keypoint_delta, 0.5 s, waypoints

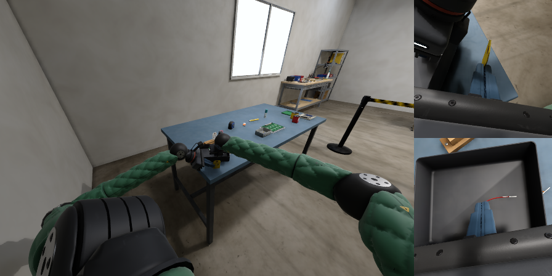R 58 524 741, -12 79 60, 98 0 19, 0. L 28 505 606, 80 56 20, 10 20 -98, 1. Camera 550, 0 48 88, 100 0 0

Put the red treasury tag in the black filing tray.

R500500500 L500500500500498505501500496
